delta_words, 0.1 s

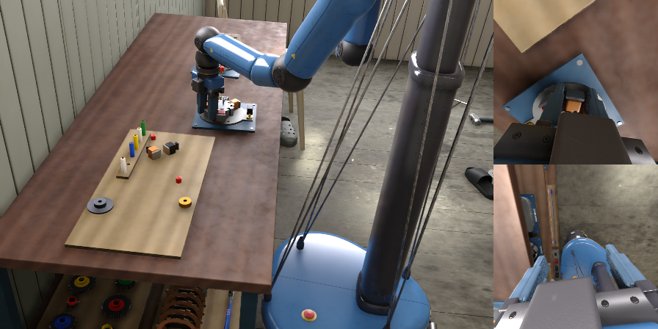R 304 676 1756, 0 100 0, 99 0 12, 94. L -80 745 1403, 0 100 -1, -68 0 73, 37. Base. Camera 783, 3 55 83, 100 -5 0

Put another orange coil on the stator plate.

R right 0 L right 0 tipaway 0 open 5 B500500500
